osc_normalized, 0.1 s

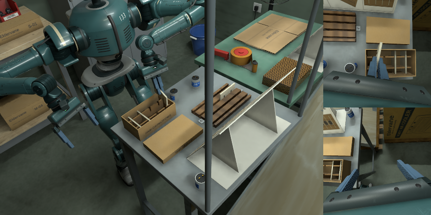R 435 -334 181, 48 17 -86, 31 -95 -1, 110. L 402 27 144, 40 -5 -92, -11 -99 0, 5. Base. Camera 1169 -436 890, -63 37 -69, 59 80 -11

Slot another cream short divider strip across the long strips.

[0.000, 0.000, 0.000, 0.000, 0.000, 0.000, -1.00, -0.023, -0.071, -0.018, 0.001, -0.001, 0.091, 1.00, 0.000, 0.000, 0.000]
